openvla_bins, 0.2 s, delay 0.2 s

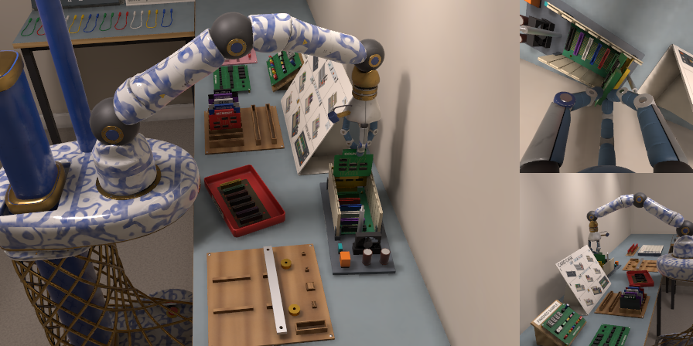R 255 -64 1387, 2 83 56, 1 -56 83, 5, tips 0 -14 146, 7 6 144, -6 6 144. Base. Camera 1003, -3 -78 -63

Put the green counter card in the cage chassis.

128 129 129 128 128 128 0 128 129 128 128 128 128 127 128 128 128 128 128
